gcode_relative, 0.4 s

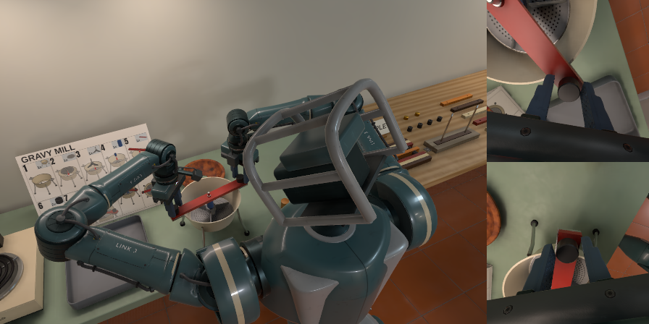R 444 18 184, 0 0 -100, -85 -52 0, 35. L 404 246 184, -1 0 -100, -77 64 0, 35. Base. Camera -297 296 925, 71 -28 -65, -39 -92 -4

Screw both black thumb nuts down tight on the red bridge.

T1 G91 G1 X-0.4 Y-0.2 Z-0.1 A0.1 B0.0 C-31.9 S20.7
T2 G91 G1 X0.1 Y0.9 Z0.3 A0.0 B-0.1 C-35.0 S20.7
